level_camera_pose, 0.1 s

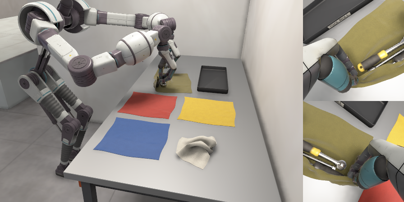R 49 502 1324, -48 87 11, 85 49 -18, 0, tips 19 63 148, 30 64 154, 4 69 155. L 91 505 1553, -47 88 8, -86 -48 16, 0, tips 22 -50 151, 26 -68 153, 9 -56 79. Base. Camera 1435, 0 44 90, 100 0 0
R512625581452587511585549482000t500500500i500500500m500500500 L523626638453588508414452516000t500500500i500500500m500500500 B500500500

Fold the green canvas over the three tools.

R512624581453588511586548482000t507519490i498480490m502486493 L523625638453588508414452516000t503473488i504528486
